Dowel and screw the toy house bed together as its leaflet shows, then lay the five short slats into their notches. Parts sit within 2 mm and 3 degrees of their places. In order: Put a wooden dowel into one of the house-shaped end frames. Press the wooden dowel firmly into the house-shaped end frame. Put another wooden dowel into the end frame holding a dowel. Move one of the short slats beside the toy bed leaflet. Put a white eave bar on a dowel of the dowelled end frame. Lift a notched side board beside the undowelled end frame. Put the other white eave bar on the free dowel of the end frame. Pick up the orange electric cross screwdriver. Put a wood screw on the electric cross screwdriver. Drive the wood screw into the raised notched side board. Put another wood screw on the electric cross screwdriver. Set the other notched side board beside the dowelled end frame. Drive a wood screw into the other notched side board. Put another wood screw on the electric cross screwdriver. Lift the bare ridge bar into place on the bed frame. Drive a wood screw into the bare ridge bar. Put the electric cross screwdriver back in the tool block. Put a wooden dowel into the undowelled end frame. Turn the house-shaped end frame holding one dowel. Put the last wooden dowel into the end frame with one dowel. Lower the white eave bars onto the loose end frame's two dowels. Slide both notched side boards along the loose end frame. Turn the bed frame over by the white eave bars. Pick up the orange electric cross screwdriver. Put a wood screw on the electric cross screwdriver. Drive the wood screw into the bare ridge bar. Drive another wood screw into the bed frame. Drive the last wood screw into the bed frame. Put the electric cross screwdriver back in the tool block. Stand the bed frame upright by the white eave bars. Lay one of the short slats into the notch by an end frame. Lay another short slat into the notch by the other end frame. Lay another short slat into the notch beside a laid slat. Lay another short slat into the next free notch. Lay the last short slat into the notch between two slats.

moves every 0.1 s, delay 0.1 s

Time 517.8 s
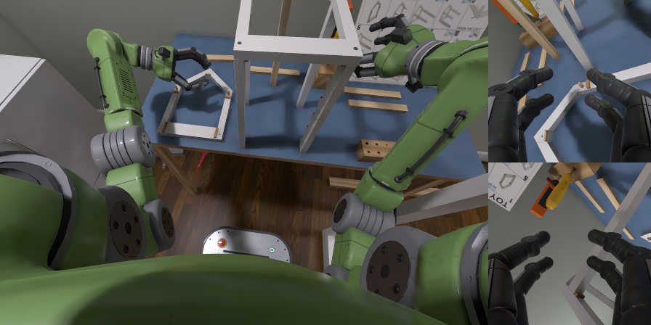C564 R574571366478545586422546456042t518471647i518529647m482529647r482471647e567604270 L473605384593536507489545411038t518527647i518473647m482473646r482528647e438589305

R504521506481503526500t500501500i500499500r500501500e506495505 L527508500477503483500e504514516
R504520506481503525500t500501500r500501500e505495506 L525505499478502483500e505512514
R503519506480503524500r500501500e506495506 L523505498479502483500e506513511
R503518506479504524500t500501500i500499500m500499500r500501500e506494508 L522503498481502485500e507514509
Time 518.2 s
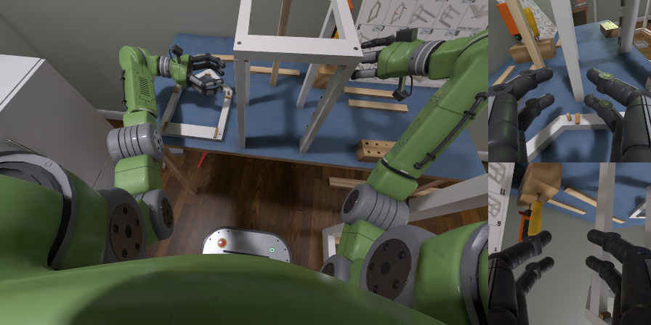C564 R575581368462556574411500454040t518472647i518528647m482528647r482472646e571600274 L484608383599512495493515401038t518527647i518473647m482473646r482527647e440595311

R504517506478505524500r500501500e506494508 L523501498485502488500e509514505
R503516506478505523500 L525500497491501493500
R503515505478505522500 L521499497
R502515504478505522500 L510499497
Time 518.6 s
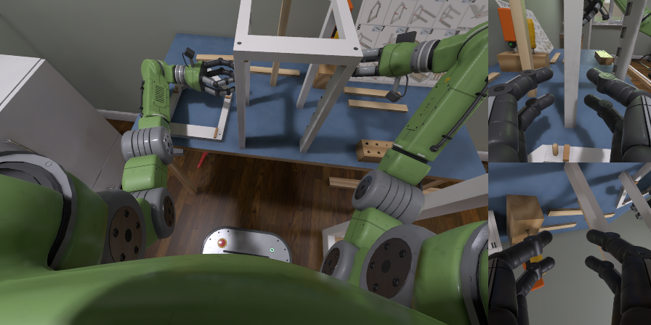C564 R576588370448561560415461466039t518473647i518528647m482527647r482473646e574595278 L494608382600500492492500400038t518527647i518473647m482473646r482527647e443599312

R501515504477506521500 L502500498
R501515505477506520500
R501514505476507520500
R501514504476507519500
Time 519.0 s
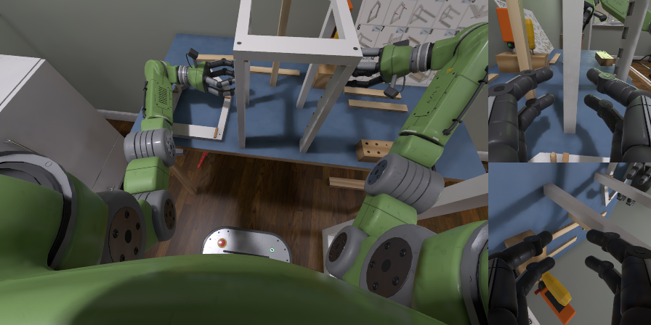C564 R576596372431559542434425497039t518473647i518528647m482527647r482473646e580585285 L495608382600500492492500400038t518527647i518473647m482473646r482527647e444600311

R500513503476506518500
R499511503475506518500e512491518
R498510503475506518500e512498518
R498510503474506518500e512502519 Le500500502
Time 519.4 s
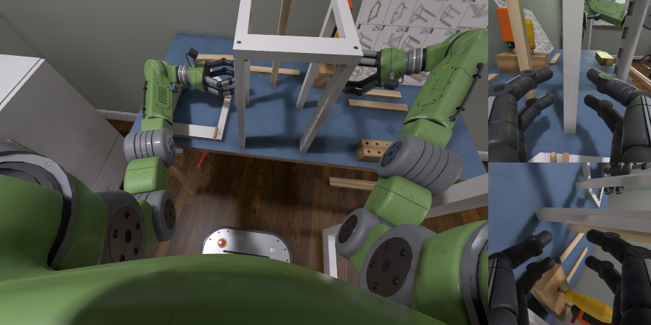C564 R575600374418551528458415533039t518473647i518528647m482527647r482473646e585580292 L495607382600500492492500400038t518527647i518473647m482473646r482527647e444600311

R498510503474506517500e511502519 Le500497502
R497509502474505516500e510502517 Le500497502
R496508502473505516500
R496507502473505516500
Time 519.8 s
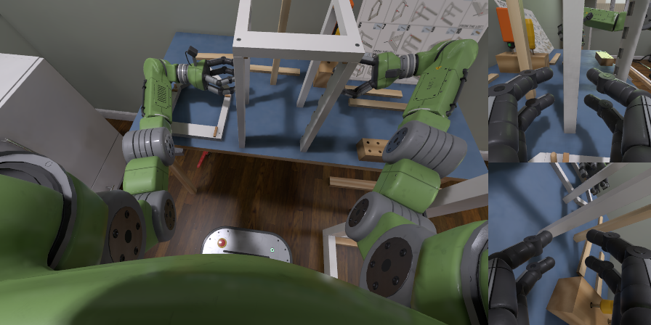C564 R574603375408537516483428567039t518473647i518528647m482527647r482473646e589578300 L495606382600500492492501400038t518527647i518473647m482473646r482527647e444598311

R495506501473504516500
R493505501473504515500
R492504501473503515500
R492503500473503515500
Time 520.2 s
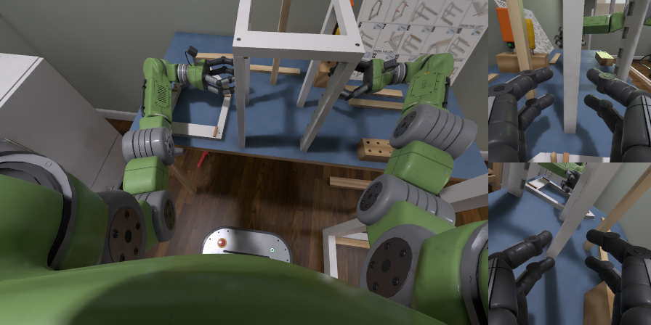C564 R571605376402519509501460591039t518473647i518528647m482527647r482473646e592576306 L495606382600500492492501400038t518527647i518473647m482473646r482527647e444598311

R491502500474502514500
R489502499475501513500
R486501499481501511500
R480500500489501507500
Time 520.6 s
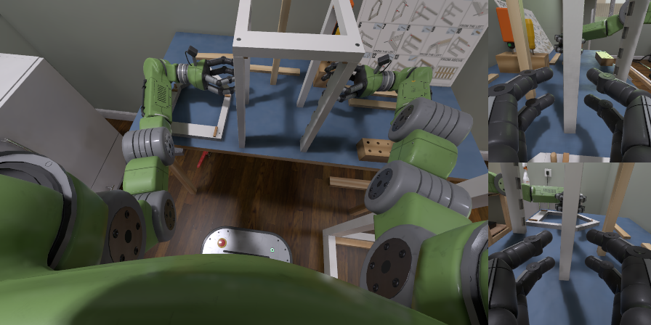C564 R568606376400504507507492599039t518473647i518528647m482527647r482473646e593576309 L495606382600500492492501400038t518527647i518473647m482473646r482527647e444598311

R480499500495500503500
R488499498
hold
hold
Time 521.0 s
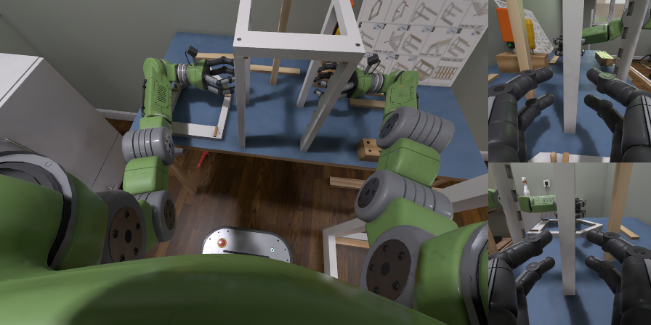C564 R562606377400500507507500600039t518473647i518528647m482527647r482473646e589581308 L495606382600500492492501400038t518527647i518473647m482473646r482527647e444598311

hold
hold
hold
R498498498 L498499499
hold
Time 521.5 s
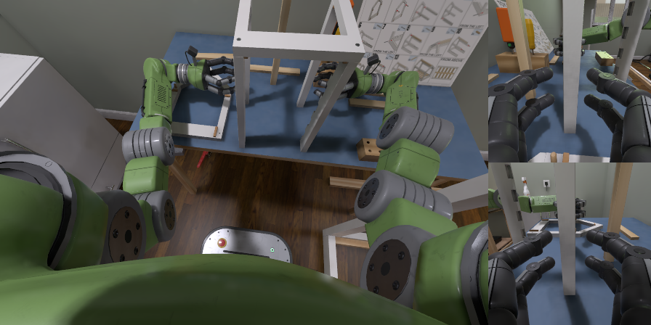C564 R561606377400500507507500600039t518473647i518528647m482527647r482473646e588581308 L495606382600500492492501400038t518527647i518473647m482473646r482527647e444598311

Re495533491
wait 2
R491498497500501500500e492517493 L509499497499500499500
R483498497e486527487 L517498496
R481499497e486522490 L517498496
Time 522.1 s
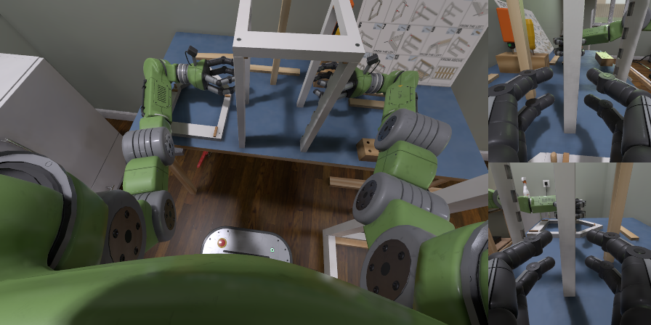C564 R560606377400500508508500600039t518473647i518528647m482527647r482473646e587584306 L496606382600500492492500400038t518527647i518473647m482473646r482527647e445598310

R485498498e490514495 L513499497
R491499499500500500500e495507498 L508499498
Re499502501
hold
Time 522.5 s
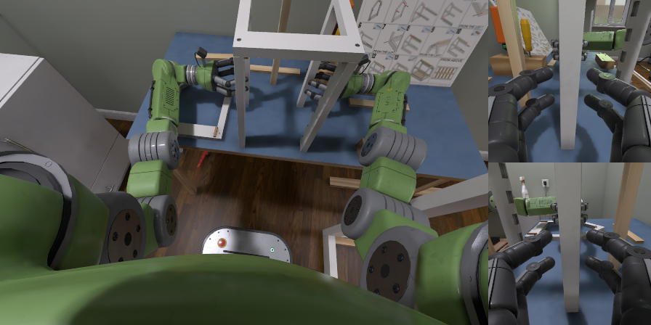C564 R554606377400501508508500600039t518473647i518528647m482527647r482473646e582591303 L502606381600499492492500400038t518527647i518473647m482473646r482527647e448599309

Rt500503500i500496500m500497500r500503500 Lt500497500i500503500m500502500r500497500
Rt500509500i500491500m500491500r500508500 Lt500491500i500509500m500508500r500492500
Rt500512500i500487500m500488500r500512500 Lt500488500i500513500m500511500r500488500
Rt500512500i500487500m500488500r500512500 Lt500488500i500513500m500511500r500488500
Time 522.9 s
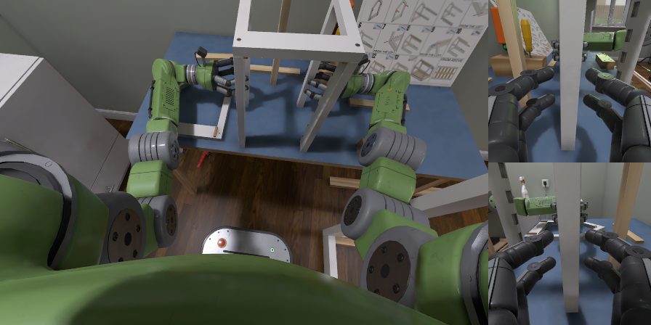C564 R554606377400500508508500600032t518476647i518524647m482525647r482475647e582591303 L502606381600499492492500400033t518524647i518475647m482475646r482525647e448599309

Rt500505500i500494500m500495500r500510500 L500500499t500494500i500506500m500510500r500493500
Rt500502499i500497499m500498499r500501500 Lt500498499i500503499m500501500r500499500
Rt500517492i500474487m500476488r500522489 Lt500482491i500525487m500523489r500477488
Rt500531482i500456471m500457472r500541473 Lt500468481i500544471m500541473r500458472
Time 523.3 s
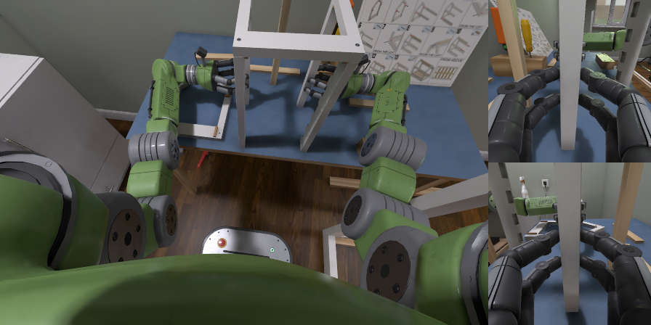C564 R554606377400500508508500600017t518484647i518517647m482517647r482484647e582591303 L502606381600499492492500400017t518517647i518483647m482483647r482517647e448600309

Rt500540472i500446455m500447457r500551458 Lt500459471i500553456m500551458r500448457
Rt500540472i500446455m500448457r500551458 Li500553456m500551458
Rm500448457
Li500553456
Lm500551458
R500497499 L499498499
R500488499 L499488499
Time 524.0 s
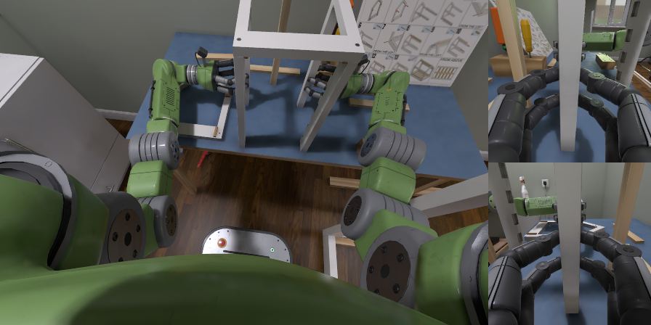C564 R554606377400500508508500600014t518486646i518516646m482516646r482485646e582591303 L502606381600499492492500400015t518515646i518484646m482484646r482515645e448600309

R500477499e499499498 L499477500
R501468498500501500500e499500497 L500469501500501500500
R501467498500502500500 L501467503500503500500
R502471500500504501500 L503470508500504500500
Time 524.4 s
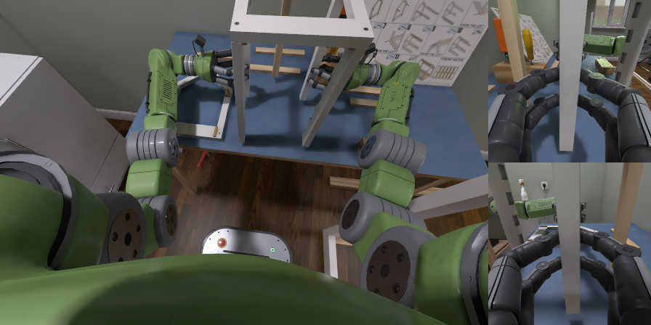C564 R554596377400501510510499600014t518485646i518516646m482516646r482486646e582591301 L502596381600499491491500400014t518515646i518484646m482484646r482514645e448597309

R503480501499505501500 L504479511499505501500
R503489500 L503488507
R501495499 L501495501499501500500
hold
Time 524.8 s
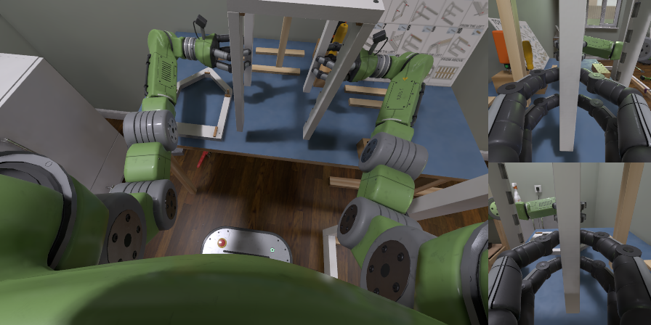C564 R555589377401500515515499599014t518485646i518516646m482516646r482486646e581591299 L504589385599500485485500401014t518515646i518484646m482484646r482514645e448589316

hold
hold
hold
R500499499 L499499499
R500499499
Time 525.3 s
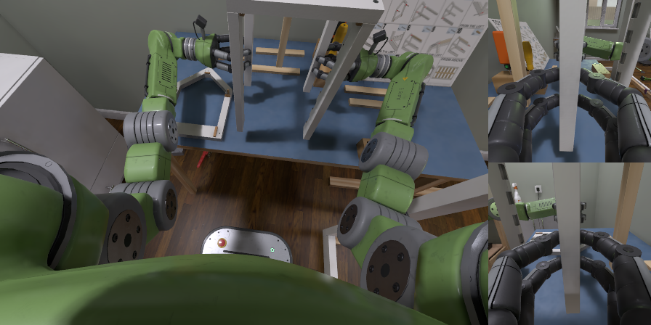C564 R555589377401500515515499599014t518485646i518516646m482516646r482486646e581591299 L504589385599500486486500401014t518515646i518484646m482484646r482514645e448590316

hold
hold
B500501500
B500506500
B500513500
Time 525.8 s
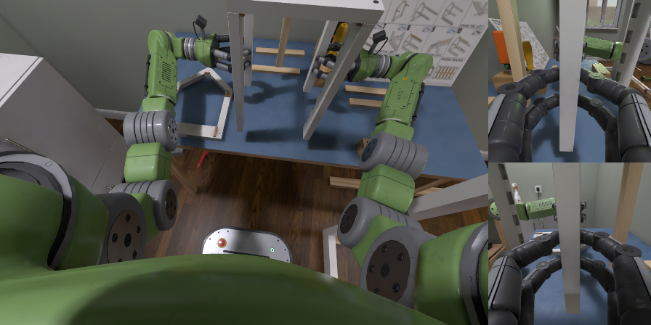C564 R555589377401500515515499599014t518485646i518516646m482516646r482486646e581591299 L504589385599500486486500401014t518515646i518484646m482484646r482514645e447590317

B500515500
hold
hold
B500501500
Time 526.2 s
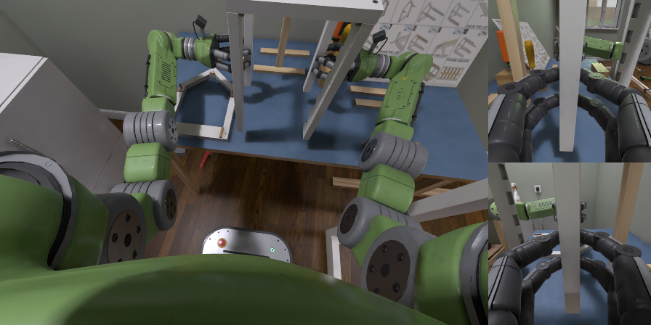C564 R555589377401501515515499599014t518485646i518516646m482516646r482486646e583591299 L504589385599499486486500401014t518515646i518484646m482484646r482514645e450590316

B500502500
B500503500
B500505500
B500507500
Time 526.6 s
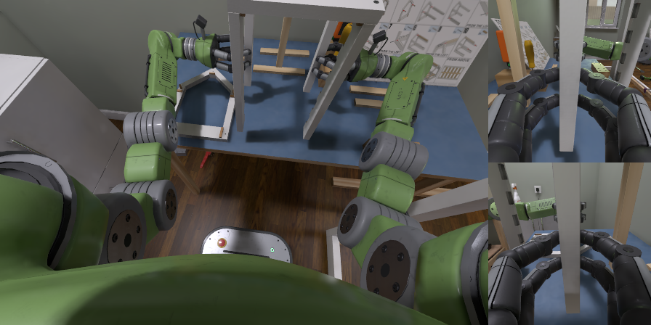C564 R555589377401500515515499599014t518485646i518516646m482516646r482486646e581591299 L504589385599500486486500401014t518515646i518484646m482484646r482514645e447590317

B500507500
Lt500461473m500552457r500451460 B500507500
B500508500
B500509500
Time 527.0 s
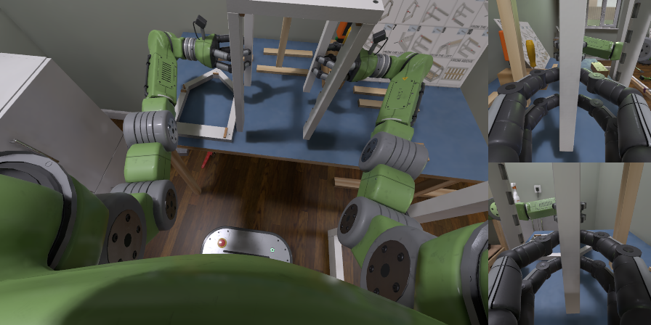C564 R555589377401500515515499599014t518485646i518516646m482516646r482486646e582591299 L504589385599500486486500401014t518515646i518484646m482484646r482514645e448590316

B500509500
B500510500
B500510500
B500510500
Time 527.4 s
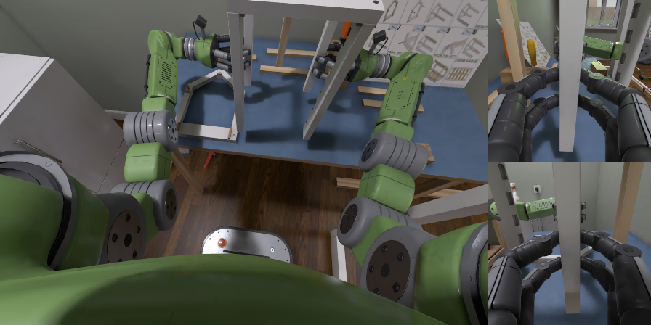C564 R555589377401500515515499599014t518485646i518516646m482516646r482486646e581591299 L504589385599500486486500401014t518515646i518484646m482484646r482514645e447590317

B500510500
B500511500
B500511500
B500511500
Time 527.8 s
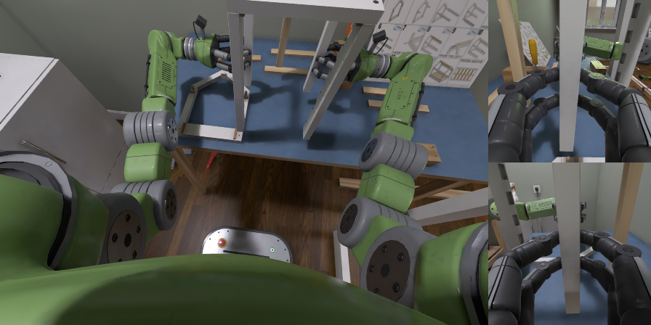C564 R555589377401500515515499599014t518485646i518516646m482516646r482486646e581591299 L504589385599500486486500401014t518515646i518484646m482484646r482514645e447590317

B500511500
B500510500
B500509500
B500509500
